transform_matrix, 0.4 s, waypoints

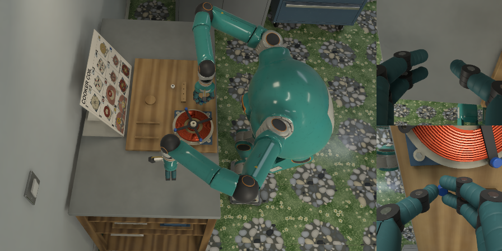R 360 -28 90, -1 0 -100, 100 7 -1, 1, tips 0 -9 146, 12 8 146, -12 10 147. L 471 369 145, -1 0 -100, 12 -99 0, 26, tips 0 22 145, 12 -21 146, -12 -21 146. Base. Camera 410 985 1552, 0 -51 -86, -100 -8 4
right matrix: -0.075 0.997 -0.008 0.360 0.997 0.075 0.004 -0.028 0.004 -0.008 -1.000 0.090; gripper: 0.001; thumb: 0.000 -0.009 0.146; index: 0.012 0.008 0.146; middle: -0.012 0.010 0.147
left matrix: 0.993 0.122 -0.007 0.471 0.122 -0.993 -0.002 0.369 -0.007 0.001 -1.000 0.145; gripper: 0.026; thumb: 0.000 0.022 0.145; index: 0.012 -0.021 0.146; middle: -0.012 -0.021 0.146
base: 0.000 0.000 0.000

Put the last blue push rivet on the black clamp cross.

right matrix: -0.074 0.997 -0.011 0.314 0.997 0.074 0.007 0.034 0.008 -0.010 -1.000 0.082; gripper: 0.000; thumb: 0.000 -0.002 0.143; index: 0.012 0.006 0.145; middle: -0.012 0.003 0.144
left matrix: 0.993 0.122 -0.007 0.471 0.122 -0.993 -0.003 0.369 -0.007 0.002 -1.000 0.145; gripper: 0.025
